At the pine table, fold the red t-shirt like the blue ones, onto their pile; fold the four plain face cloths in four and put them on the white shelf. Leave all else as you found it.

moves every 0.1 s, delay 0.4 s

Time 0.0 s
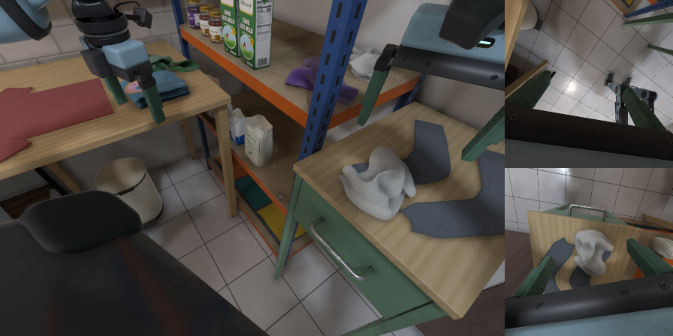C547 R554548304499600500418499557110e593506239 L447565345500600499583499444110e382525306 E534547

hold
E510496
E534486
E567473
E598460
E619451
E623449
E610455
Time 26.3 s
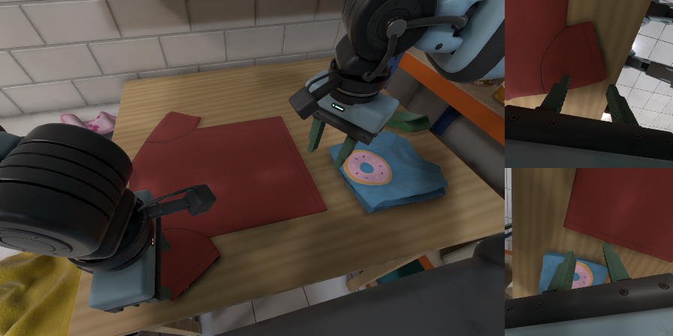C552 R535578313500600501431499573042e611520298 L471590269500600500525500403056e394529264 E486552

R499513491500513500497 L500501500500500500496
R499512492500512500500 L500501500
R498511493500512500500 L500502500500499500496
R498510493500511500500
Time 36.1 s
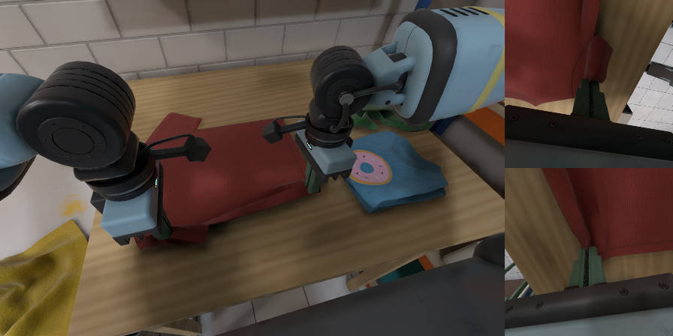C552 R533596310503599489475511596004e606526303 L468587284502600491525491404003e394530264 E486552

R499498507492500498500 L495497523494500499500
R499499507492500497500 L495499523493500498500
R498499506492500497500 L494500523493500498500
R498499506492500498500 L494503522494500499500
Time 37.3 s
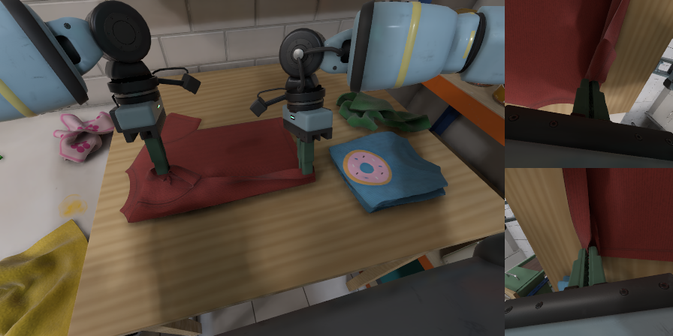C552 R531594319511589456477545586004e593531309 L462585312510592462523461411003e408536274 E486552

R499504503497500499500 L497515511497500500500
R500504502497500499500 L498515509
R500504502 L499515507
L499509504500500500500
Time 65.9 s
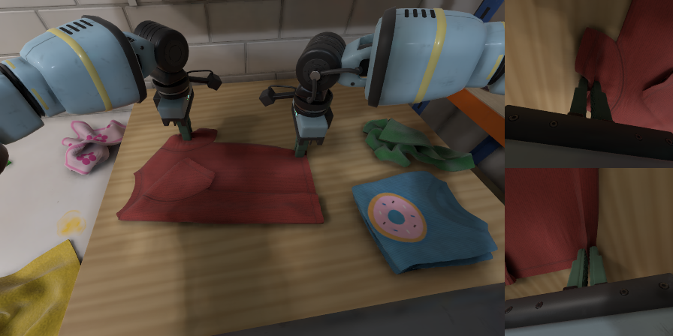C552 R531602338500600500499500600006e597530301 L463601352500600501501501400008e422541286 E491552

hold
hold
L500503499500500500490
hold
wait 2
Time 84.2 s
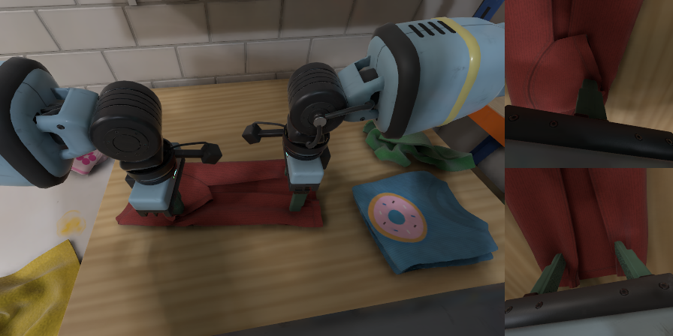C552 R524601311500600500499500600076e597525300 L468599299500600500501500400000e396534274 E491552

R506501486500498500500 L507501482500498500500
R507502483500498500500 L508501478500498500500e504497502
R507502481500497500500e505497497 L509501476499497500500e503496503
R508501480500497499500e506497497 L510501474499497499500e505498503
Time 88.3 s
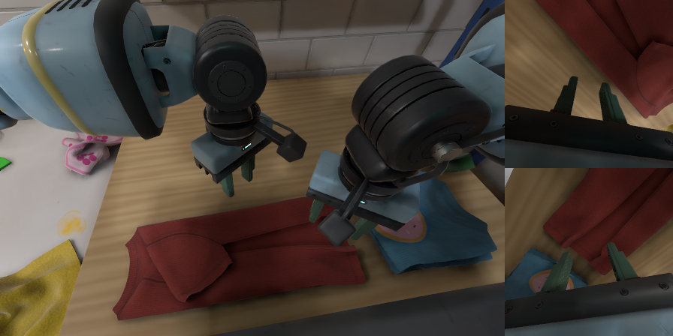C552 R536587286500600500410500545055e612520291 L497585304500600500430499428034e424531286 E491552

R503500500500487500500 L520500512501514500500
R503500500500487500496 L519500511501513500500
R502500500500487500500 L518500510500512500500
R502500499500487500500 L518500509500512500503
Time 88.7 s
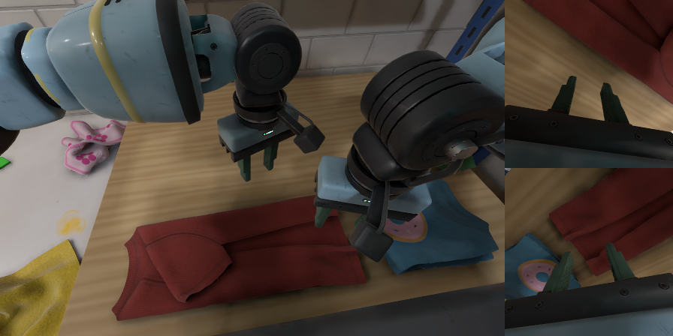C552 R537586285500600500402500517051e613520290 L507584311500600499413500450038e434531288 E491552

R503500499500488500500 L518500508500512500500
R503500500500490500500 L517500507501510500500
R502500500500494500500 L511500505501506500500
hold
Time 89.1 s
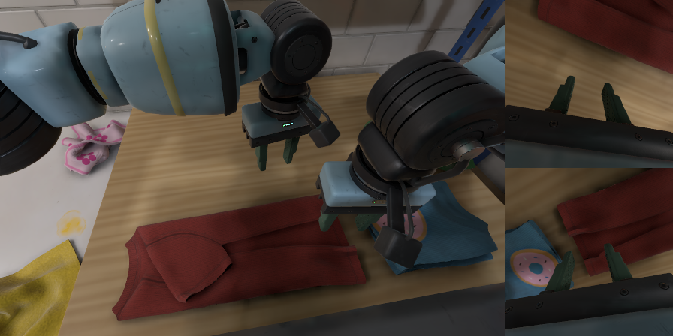C552 R538586285500600500400500497047e615522290 L515584316500600500405500468042e444532288 E491552

hold
hold
hold
R499500500 L499500500
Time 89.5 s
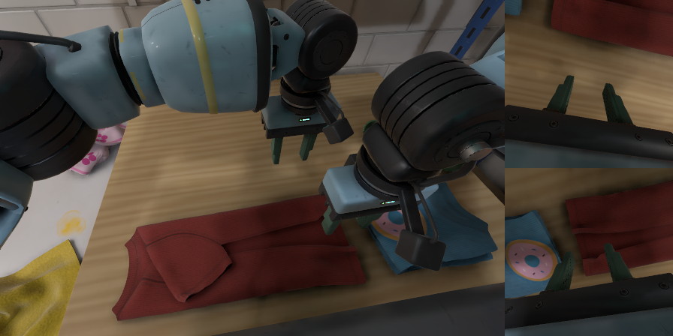C552 R539586285500600500401500483047e616523289 L522585319500600500402500482045e451533288 E491552

R498500501500499500500 L497500500 B500500498
R497500501 L496500501500499500500 B499500496
R496500502500499500500 L495500501 B499499495
R495500502500499500500 L494500501500499500500 B499499494
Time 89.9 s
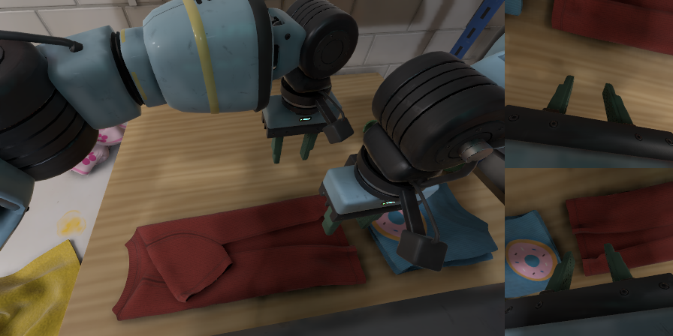C552 R539586285500600500402500483047e616523289 L522585319500600500402500483045e451533288 E491552

R495500503500499500500 L493500502500498500500 B499499492
R493500503500498500500 L491500502500498500500 B499499491
R492500503500498500500e491495504 L490500502500498500500 B499499490
R491500503500498500500 L488500502500498500500 B498499488
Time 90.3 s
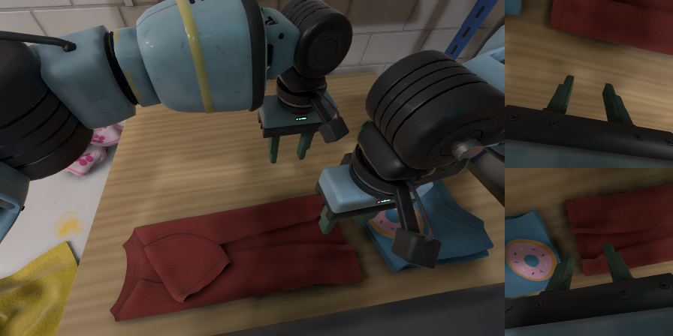C552 R538586286500600500402500481047e615523290 L520584319500600500402500482045e450533288 E491552

R490500504500497500500 L487500502499497500500e489497500 B498499487
R489500504500497500500 L486500502500497500500 B498499486
R489500504500497500500 L485500503500497500500 B498498485
R488500505500497500500 L484500502500497500500 B497498483
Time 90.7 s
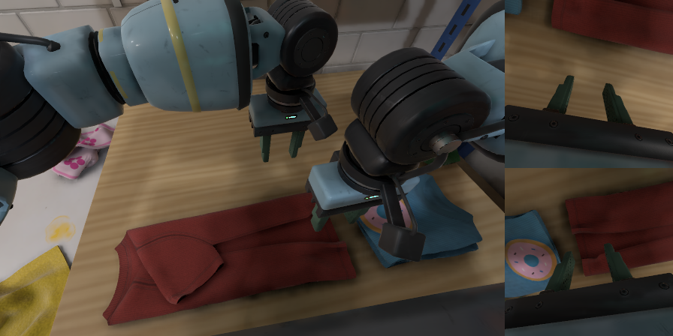C552 R535586287500600500402500479047e612522292 L517584320500600500402500479045e446533288 E491552

R487500505500496500500 L483500502500496500500 B497498482
R486500505500496500500 L482500501500496500500 B498498482
R485500505500496500500 L480500502500496500500 B498498481
R484500505500496500500 L479500502500496500500 B497498480
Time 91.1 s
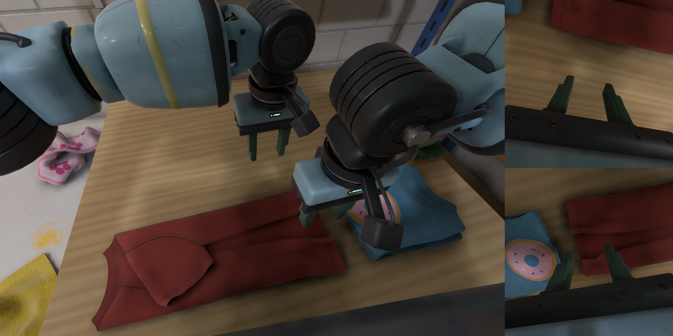C552 R530585289500600500403500474047e606521295 L510584321500600500403500474045e440532288 E491552

R484500504500496500500 L479500501500496500500 B497498479
R483500504500496500500e483497506 L479500500500496500500e482497496 B497498478
R482500505500496500500 L478500501500496500500 B496498477
R482500505500496500500 L477500501500496500500 B496498477
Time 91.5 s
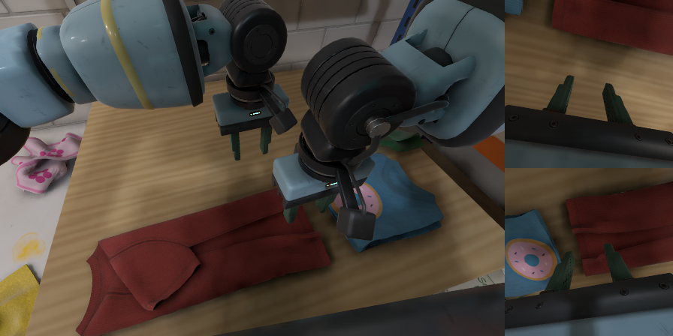C552 R524586291500600500405500468047e600521298 L501584322500600500405500468045e433533287 E491552

R482500503500495500500 L477500500499495500500 B497498477
R481500503500495500500 L476500500499495500500 B497498476
R480500504500495500500 L476500499500495500500 B497498475
R480500503500495501500 L475500498500495500500 B496497475
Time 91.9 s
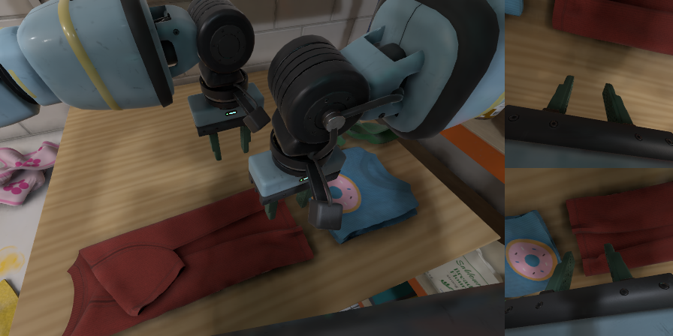C552 R516586293500600500407500463047e592521301 L492585323500600500407500463045e424533286 E491552

R481500502500495501500 L476500498500495500500e480497492 B496497476
R481500502500495500500 L477500498500495500500 B496497476
R480500503500495500500e480498502 L476500498500495500500 B497498475
R480500502500496500500 L475500497500496500500 B497498475
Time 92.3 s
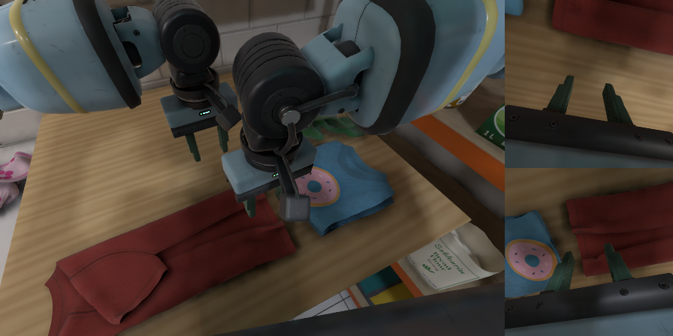C552 R508586295501600500410500456047e583521304 L482585322500600500410500456045e415533283 E491552

R480500501501496500500 L476500496500496500500 B497498476
R481500500501495500500 L477500496500495500500 B496498477
R482500501500495500500 L477500496500495500500 B496497476
R481500500500495500500 L477500495500495500500 B497497476
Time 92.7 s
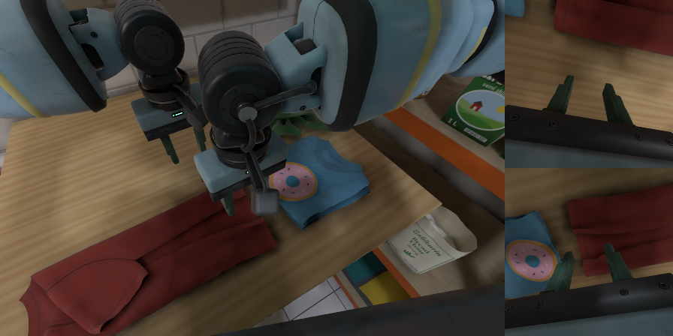C552 R499586296500600500414500449047e575521305 L471585321500600500414500449045e406533279 E491552

R482500500500496500500 L479500495500496500500 B497498477
R482500500500496500500 L479500495499496500500e485497489 B497498478
R482500499500496500500 L479500494499496500500 B497498479
R484500499500496501500 L480499495500496500500 B497498480
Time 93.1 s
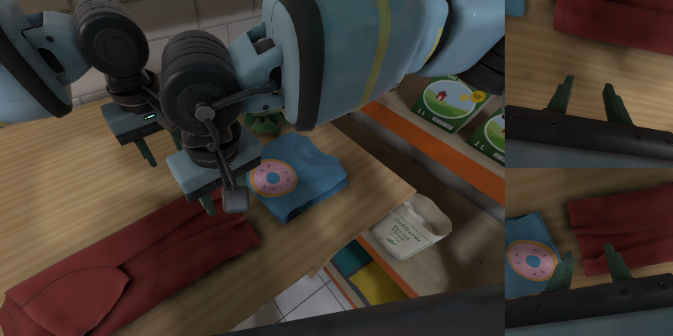C552 R491586296500600500418500443047e566522306 L461585320500600500418501443045e398534275 E491552

R484500499500496501500 L481500495500496501500 B497498480
R484500498500496500500e485497497 L482501494500496501500 B497498481
R486500499500496500500 L483500494500496500500 B497498482
R487500499500497500500 L484500494500497500500 B498498483
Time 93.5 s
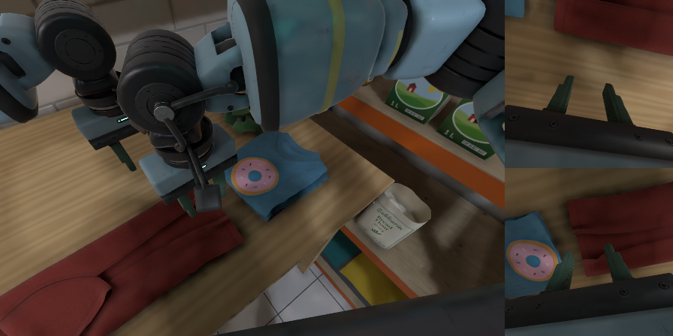C552 R483586296500600500421500438047e559523305 L451584317500600500421500438045e391533270 E491552

R487500498500497500500 L485500495500497500500 B498499483
R488500499500497500500 L486501496500497500500 B498499485
R489500498500497500500 L487500495500497500500 B498499486
R490500498500498500500 L489499495 B498498488
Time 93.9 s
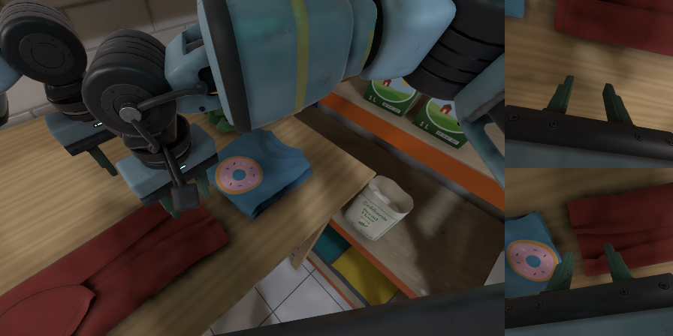C552 R477586295500600500425500434047e553522304 L444584315500600500425500434045e385534265 E491552

R491500498500498500500 L490500496500498500500 B498498489
R493500499500498500500 L491500497500498500500 B498499490
R493500499500498500500 L492500497500498500500 B499500491
R494500499 L493500497 B499500493
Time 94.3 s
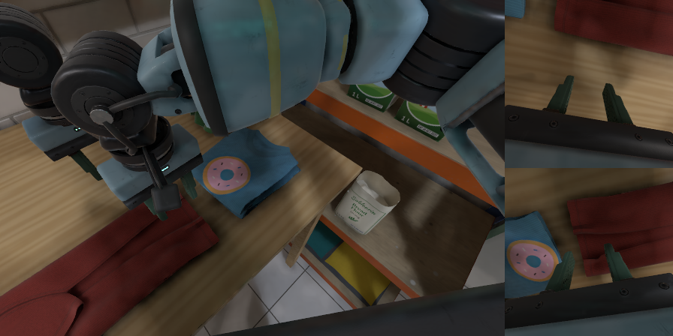C552 R471586294500600500428500430047e548523303 L438584313500600500428500430045e381534261 E491552

R495500499500499500500 L495500498500499500500 B499499494
R497500499 L497500498 B499499495
L498500499500499500500
R499500500 B500500499
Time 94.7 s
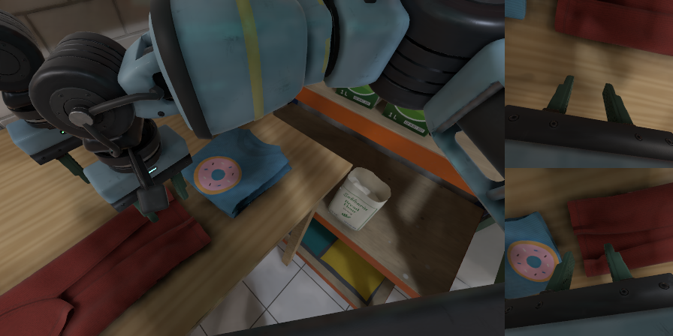C552 R468586294500600500430500428047e544524302 L434584311500600500430500429045e379535258 E491552

R498500500500499500500 L499500500
hold
hold
L500500500
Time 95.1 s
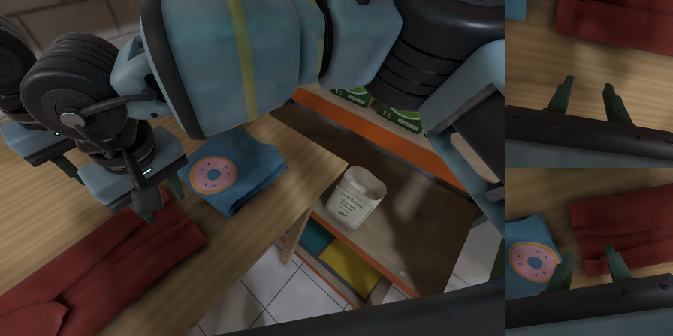C552 R467586293500600500431500428047e543524302 L433584311500600500431500428045e378535257 E491552

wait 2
E508501
E530505
E555509
E567511
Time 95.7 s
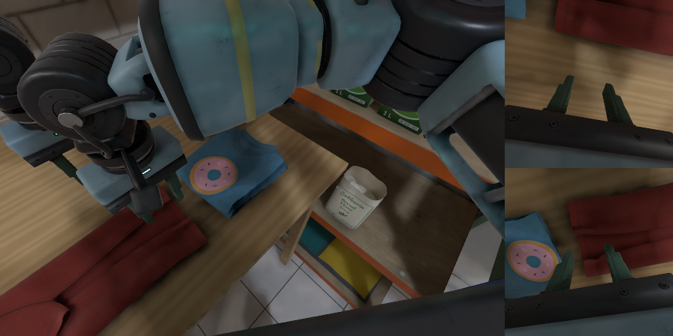C552 R467586293500600500431500427047e543524301 L433584311500600500431500428045e378535257 E491552

E557509
hold
hold
hold
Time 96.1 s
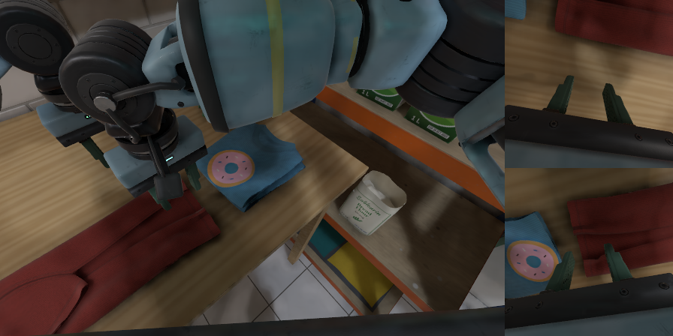C553 R476585298500600500422500438047e552523295 L444584320500600500422500438045e383535274 E499553

hold
hold
hold
hold
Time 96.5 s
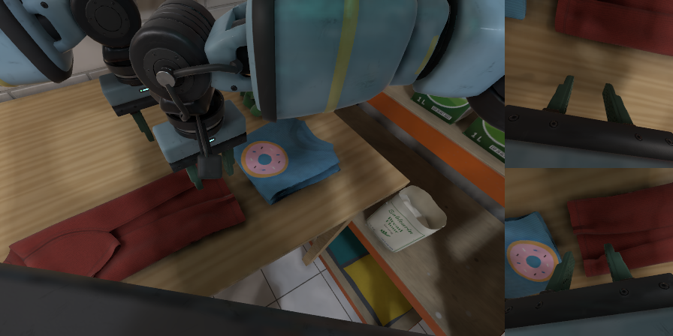C554 R487585302500600500413500451047e562523287 L459583328500600500413500451045e391534293 E508554

Re498492498
Re497482495
Re495474492
Re492471490
Re490470488
R500500500e489472487
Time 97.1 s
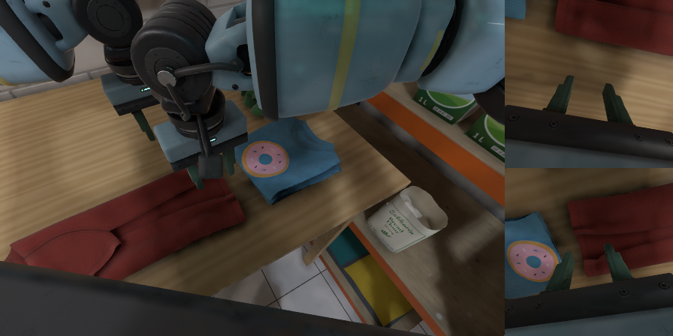C554 R487585302500600500413500451047e562522287 L459583328500600500413500451045e391534293 E509554

Re489475487
R501500500
hold
hold
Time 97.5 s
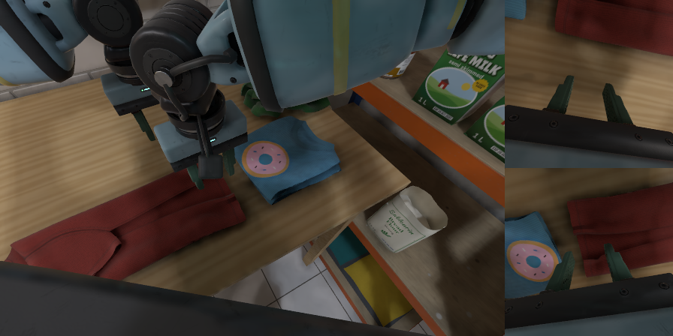C554 R487585302500600500413500451047e559510283 L459583328500600500413500451045e391534293 E509554

hold
hold
R502502494 L508500496
R505504488501500500500 L516501492499500499500
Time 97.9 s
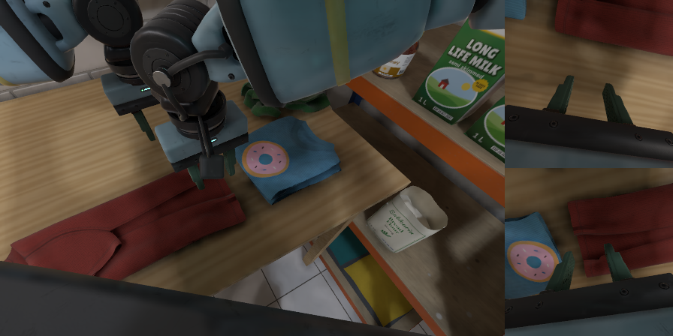C554 R487585302500600500413500451047e556503279 L459583328500600500413500451045e391534293 E509554

R506505485502501501500 L519503489498500499500
R506506485e511501501 L519505489498500499500
R506508486502500501500e511504503 L519507489498500499500
R506510487502500501500e507499500 L519509490498500499500
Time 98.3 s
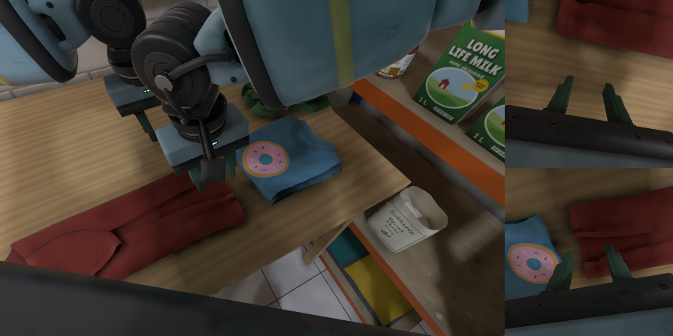C554 R488585300500600500413500451047e557503279 L462583327500600500413500451045e392534293 E509554

R505510488502500501500e503496498 L518511490498500499500
R504512490502500501500 L515513490498501499500
R502513494502501501500 L511513491498501499500
R501513497 L509514493498500498500
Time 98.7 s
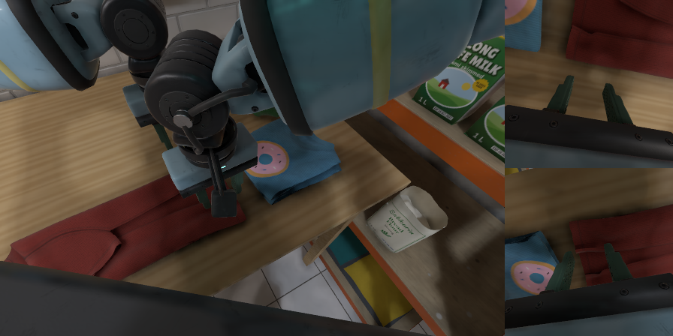C554 R490588294498600503413500451047e560503279 L470586323502600497413500451045e396535296 E509554

R500513498501500501500 L506515494
R500513500 L503515496499500500500
R500513500 L501515497
R500512500500500500497 L501514498e499503500
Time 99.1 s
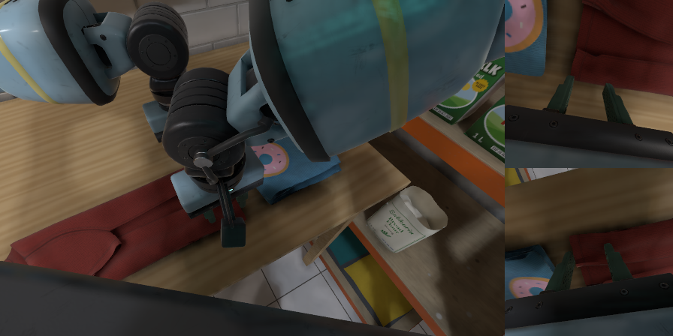C554 R492593290497600506412500452047e561502279 L476591318503600494412500452045e400538299 E509554

R500507500500500500496 L500509499
R500503500
hold
hold
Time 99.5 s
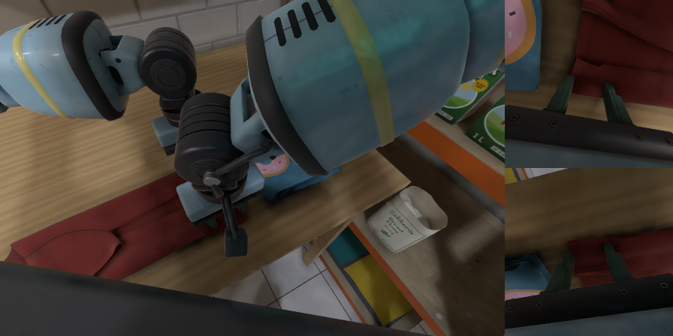C554 R492599290496600507412500452047e560504280 L477598317504600493412500452045e401541299 E509554

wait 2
R498503499499500500493 L497503498500500500490
R495503497499500500490 L495503497500500500490
R494503497500500500490 L494503497499500500490
R495503497500500500490 L494503497499500500490
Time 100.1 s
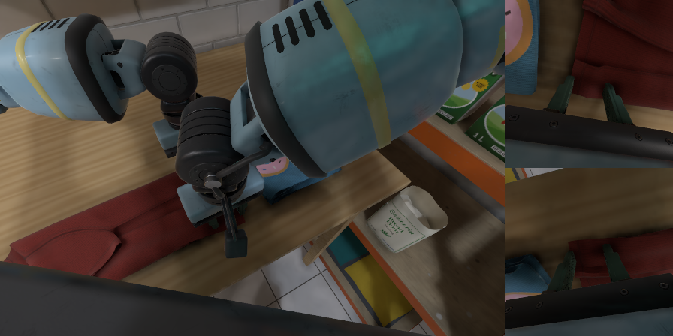C554 R491599290496600507412500452043e559505280 L477599317504600493413500452045e401541300 E509554

R496503497 L495503497499500500495
R496503498499500500490 L495503498500500501490
R495503498499499500490 L495503498
R496503498500499500493 L494503498499500500492
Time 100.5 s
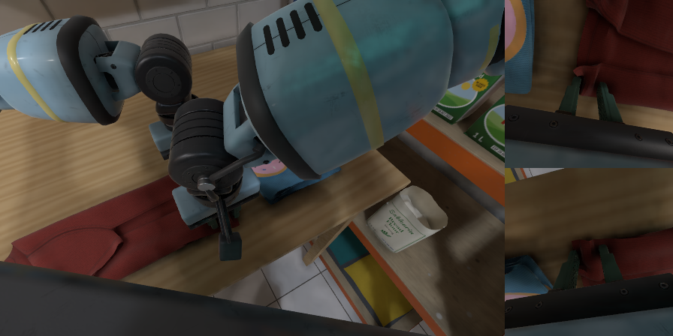C554 R490599289496600507412500452025e558505280 L476599316504600493413500451026e400541299 E509554

R496503498 L495503498499500500500
R497503498 L496503498
Re499506503
R499503499499500500500
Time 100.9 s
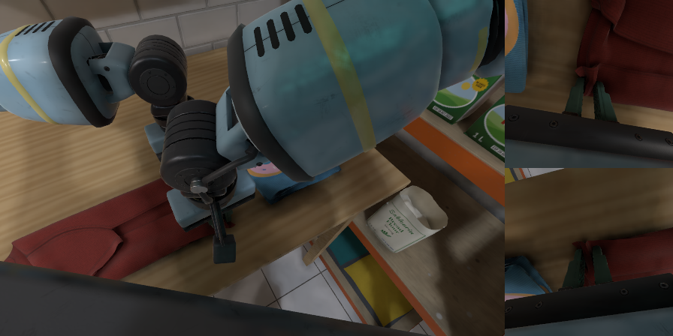C554 R488599289496600507412500452009e557505280 L474598315504600494413500451010e398541298 E509554

hold
hold
hold
hold
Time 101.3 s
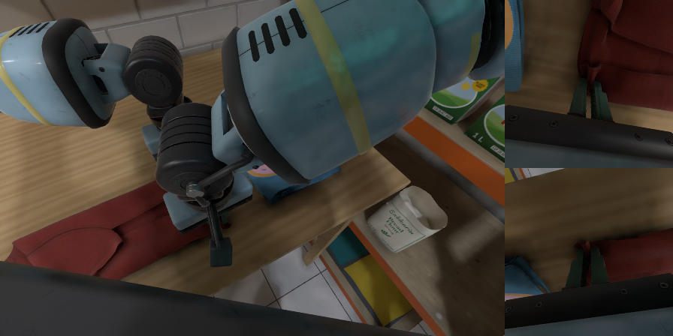C554 R487600288496600508412500452008e556506281 L473599315504600493413501451008e397541297 E509554

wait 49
R500496500 L499496500
R502489501 L501489501
R503484502 L503484502
R504482502 L505482503
R505482503 L505482503
R506483503 L506483503
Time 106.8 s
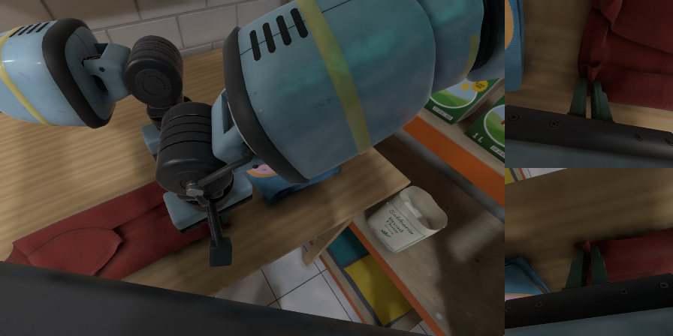C554 R487599288496600507412500452008e556506281 L473599315504600493413500451008e397541297 E509554

R507482504 L507482504
R509482505 L509482505
R510481506 L510481506
R511481506e517501500 L511481507e513487505
